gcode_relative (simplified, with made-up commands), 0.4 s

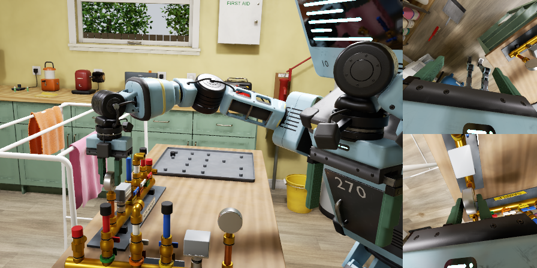R 653 -398 187, 1 1 -100, -77 63 0, 31. L 487 209 323, 0 0 -100, 0 -100 0, 110. Base. Camera 904 504 556, -49 -83 -25, -87 50 4

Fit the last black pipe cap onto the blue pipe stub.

T1 G91 G1 X0.0 Y0.8 Z50.5
